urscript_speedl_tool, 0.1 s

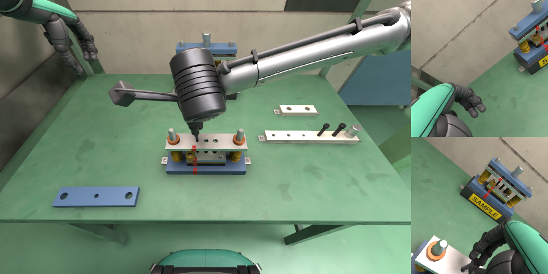R -22 309 272, -1 100 2, 2 -2 100, 5, tips 16 36 124, 24 57 125, 6 57 125, -10 43 56, -22 42 51. L -282 203 384, 0 100 -1, 0 -1 -100, 44, tips 15 -17 124, 24 -76 125, 6 -76 125, -10 -40 66, -21 -39 60. Base. Head 0 44. Camera 465, 0 78 62, 100 0 0

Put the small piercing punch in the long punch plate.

speedl(in_tool([0.000, -0.004, 0.024, 0.00, 0.00, 0.00]), a=5) # right
rq_move(255) # right
set_thumb([0.000, 0.000, 0.000]) # right
set_index([0.000, 0.000, 0.000]) # right
set_middle([0.000, 0.000, 0.000]) # right
set_ring([0.000, 0.000, 0.000]) # right
set_little([0.000, 0.000, 0.000]) # right
speedl(in_tool([0.000, 0.000, 0.000, 0.00, 0.00, 0.00]), a=5) # left
rq_move(139) # left
set_thumb([0.000, 0.000, 0.000]) # left
set_index([0.000, 0.000, 0.000]) # left
set_middle([0.000, 0.000, 0.000]) # left
set_ring([0.000, 0.000, 0.000]) # left
set_little([0.000, 0.000, 0.000]) # left
set_base([0.000, 0.000, 0.00])
set_head([0.00, 0.00])
